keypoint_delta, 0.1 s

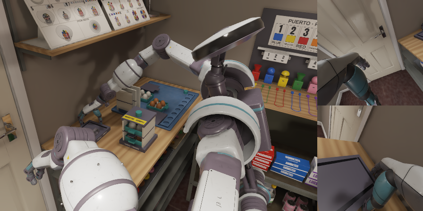R -393 908 1269, 0 100 0, -99 0 -14, 96, tips 19 0 153, 30 116 154, 6 116 154. L -304 627 534, -1 100 0, 96 1 -29, 119, tips 22 14 152, 30 -130 154, 6 -130 154. Base. Camera 931, 3 51 86, 100 -5 0

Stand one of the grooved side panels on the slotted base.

R501500479495501497504501502t503500500i500500500m500501500 L500500500 B500500500
